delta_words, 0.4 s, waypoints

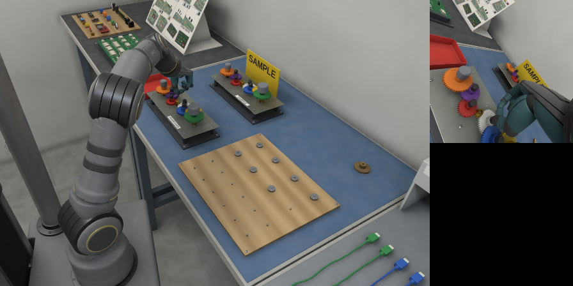R -90 586 946, 1 100 0, 67 0 74, 0, tips 14 33 90, 16 42 92, 5 37 57. Base. Camera 669, 1 64 77, 100 -1 0

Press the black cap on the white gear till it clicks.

R right 9 down 28 near 11 tipaway 0t500502499i500498499m500500500 B500500500
